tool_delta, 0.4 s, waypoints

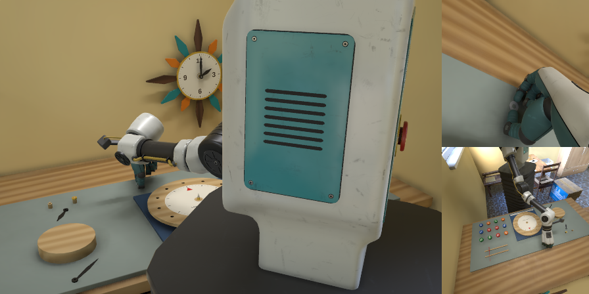R -227 582 1183, 0 100 0, -27 0 96, 8, tips 18 28 107, 19 58 108, 6 43 74, -10 40 66, -22 39 60. Base. Camera 590, 0 37 93, 100 0 0

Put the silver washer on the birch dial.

R500499502500500500497t500500500i501493500m500500500r500500499l500500500 B500500500
